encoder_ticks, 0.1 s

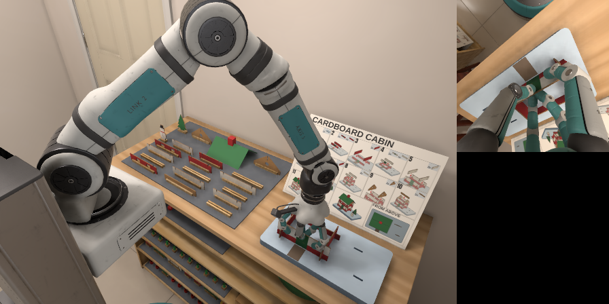R joints 46 44 105 1 32 -43, 418 -369 878, 0 2 -100, 100 -7 0, 2, tips 0 -6 146, 41 -13 147, 6 9 146, -6 8 146, -41 -13 147. Torso joints 760. Base. Camera -161 -499 1577, 67 45 -59, 55 -84 -1
2573,2546,3240,2059,2414,1560,2,0,-6,146,41,-13,147,6,9,146,-6,8,146,-41,-13,147,760,0,0,2048

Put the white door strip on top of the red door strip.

2573,2545,3241,2059,2414,1560,6,0,-12,146,40,-13,147,8,12,145,-8,11,145,-40,-13,147,760,0,0,2048
